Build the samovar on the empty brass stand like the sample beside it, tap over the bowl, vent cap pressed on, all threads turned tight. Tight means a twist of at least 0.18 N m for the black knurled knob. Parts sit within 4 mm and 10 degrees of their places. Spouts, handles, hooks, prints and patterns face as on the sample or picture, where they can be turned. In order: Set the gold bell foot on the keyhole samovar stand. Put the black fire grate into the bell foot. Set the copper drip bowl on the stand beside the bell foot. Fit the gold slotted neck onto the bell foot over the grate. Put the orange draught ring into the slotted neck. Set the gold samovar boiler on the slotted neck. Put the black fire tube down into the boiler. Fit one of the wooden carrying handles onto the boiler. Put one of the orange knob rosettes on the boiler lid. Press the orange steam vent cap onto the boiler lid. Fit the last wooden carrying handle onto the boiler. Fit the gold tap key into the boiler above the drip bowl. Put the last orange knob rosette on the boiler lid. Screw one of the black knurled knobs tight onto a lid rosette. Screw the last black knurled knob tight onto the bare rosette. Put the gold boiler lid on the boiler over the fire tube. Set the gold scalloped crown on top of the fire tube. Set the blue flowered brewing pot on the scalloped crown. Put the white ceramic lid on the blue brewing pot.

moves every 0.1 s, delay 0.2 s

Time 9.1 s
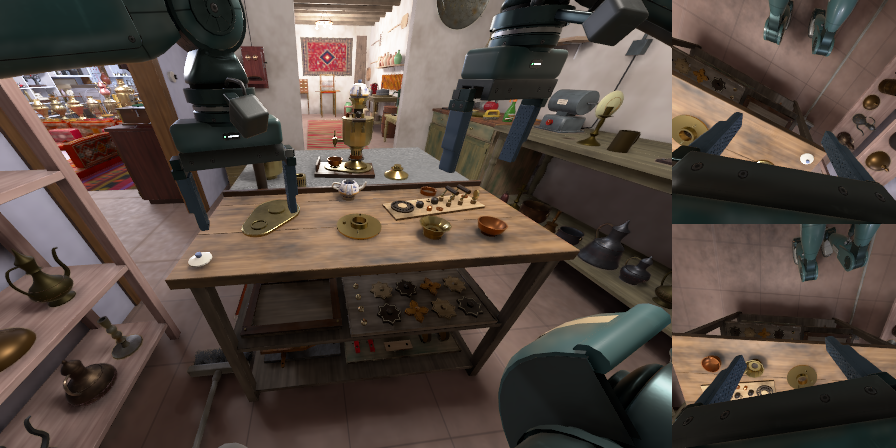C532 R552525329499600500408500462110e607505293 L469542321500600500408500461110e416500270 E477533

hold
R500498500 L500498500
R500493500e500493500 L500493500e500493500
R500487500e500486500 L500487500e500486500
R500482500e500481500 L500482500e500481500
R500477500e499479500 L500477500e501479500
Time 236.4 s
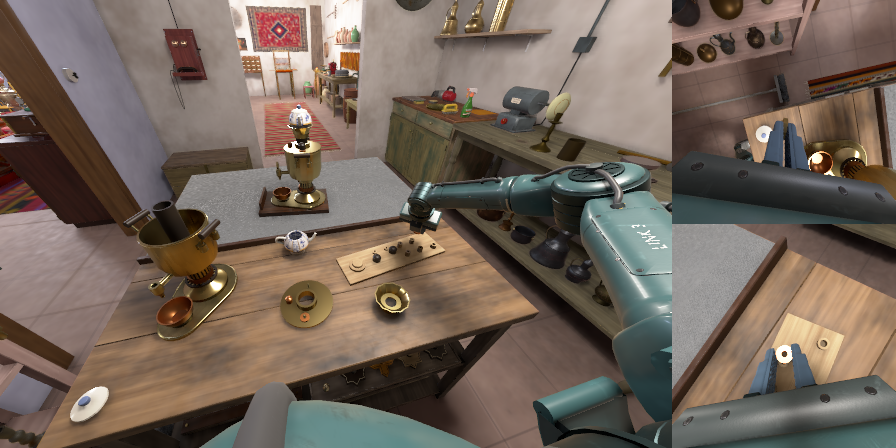C537 R565619395523587544587502451021e591539316 L361583294475597505520500598005e365540218 E486538

R453493473499487501500
R453494472500488501500
R452495472500487500500
R452496471500487500500
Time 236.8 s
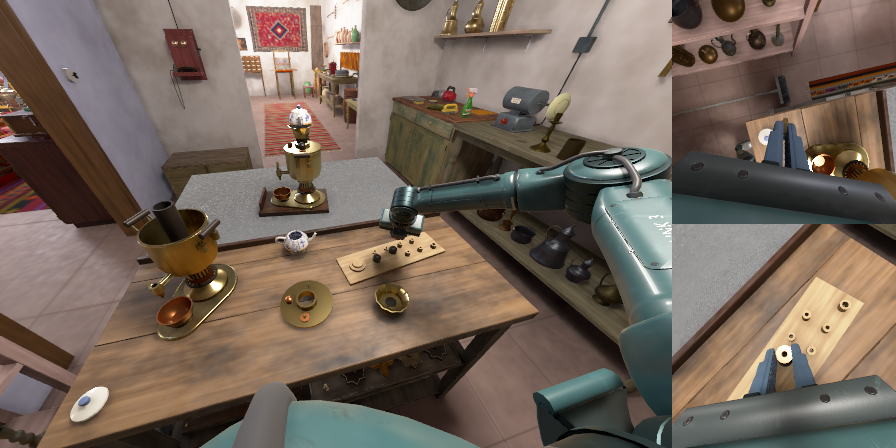C537 R544615383514587548595502469021e590535316 L360583294475597505520500598005e365540217 E486538

R452497471500488500500e484495507
R453499472499488500500e480494508
R452500472499487500500
R453501471500487500500
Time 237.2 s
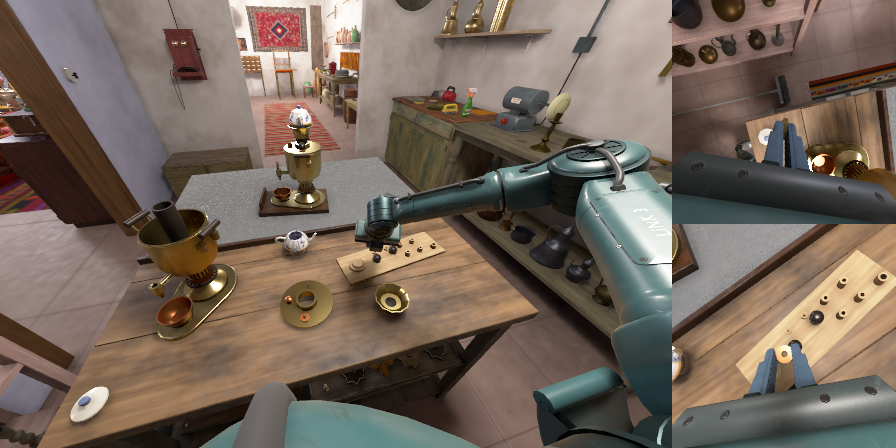C537 R523614370505587550599501488021e583533320 L360583294475597505520500598005e365540217 E486538

R453502471500487500500 L500499500
R453504472500487500500
R454506473500488500500
R459509475500489501500e469504505
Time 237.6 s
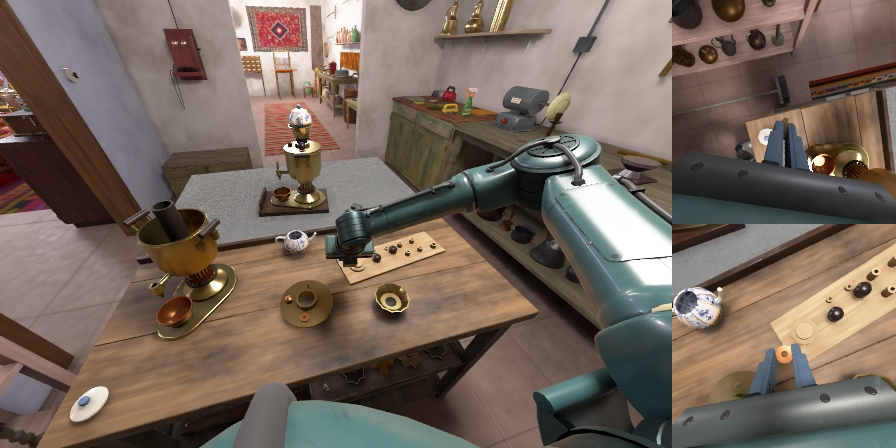C537 R502614357495587550600501508021e571534323 L360583294475597505520500598005e365540217 E486538

R465511479500490501500e473506504 Le500499500
R477510486500493500500
R488509492500496500500
R495506496
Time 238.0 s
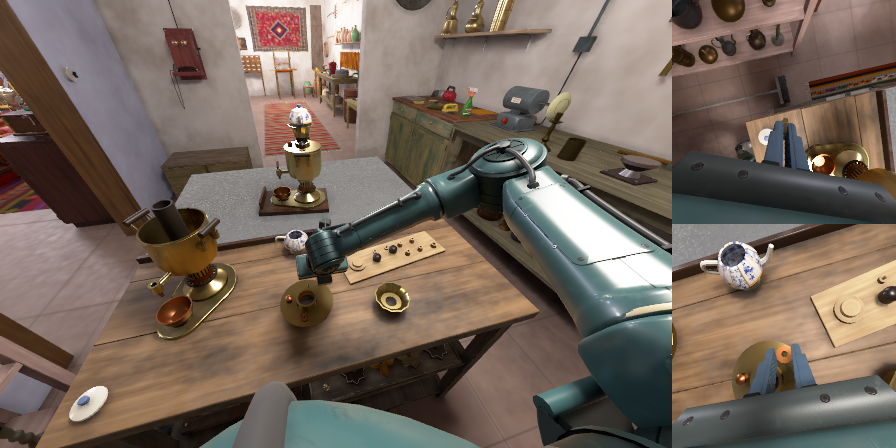C537 R488619348488587549597501522021e560537325 L360583294475597505520500598005e365540217 E486538

hold
R500500500
hold
hold
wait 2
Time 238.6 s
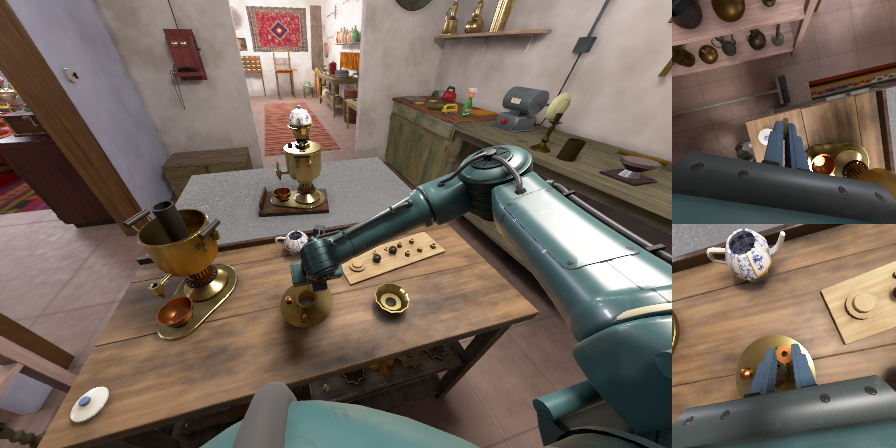C537 R486620347487587548597501524021e559538325 L360583294475597505520500598005e365540217 E486538

R497501502
R493503504
R488507505499500500500
R486511506
R491512504
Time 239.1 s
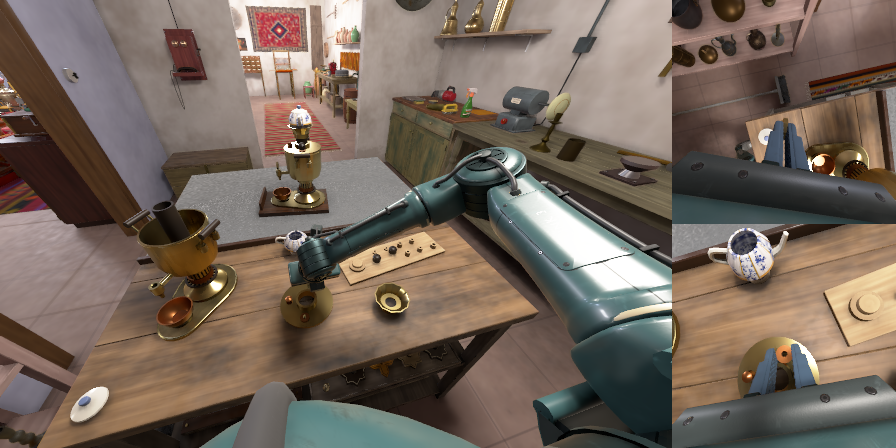C537 R483622349488587548597501524021e556539326 L360583294475597505520500598005e365540217 E486538

R497512501
R500510500
R500509500
R500508500
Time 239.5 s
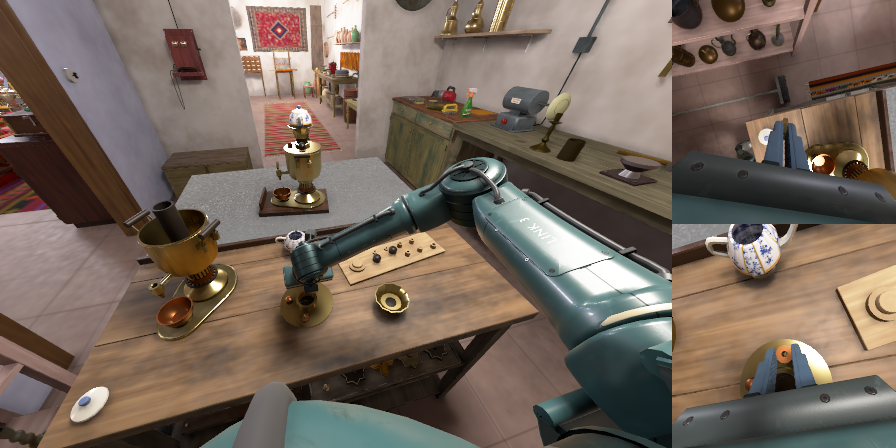C537 R481627350487587548597501524021e552543325 L360583294475597505520500598005e365540217 E486538

R500507500
R500505500
R500503500
R500502500
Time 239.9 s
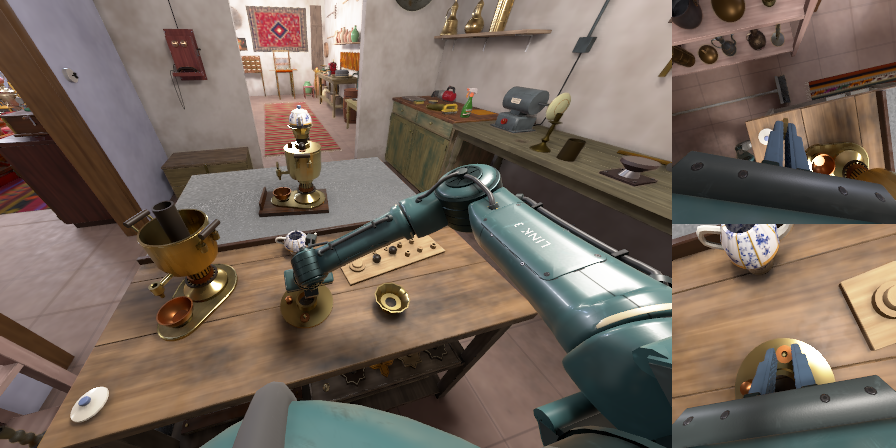C537 R481630350487587548597501524021e552545325 L360583294475597505520500598005e365540217 E486538

hold
hold
hold
R500500500500500500512
hold
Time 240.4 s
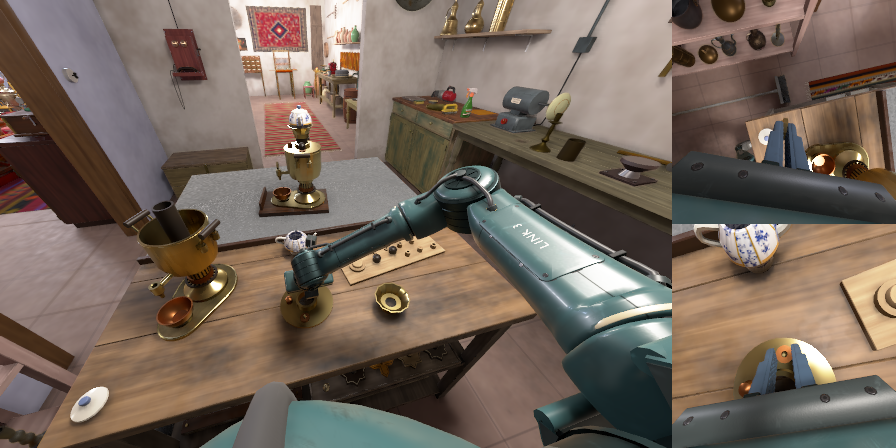C537 R481631350487587548597501524021e552545325 L360583294475597505520500598005e365540217 E486538

hold
hold
R500497500 L502500502
R500493500 L506499505
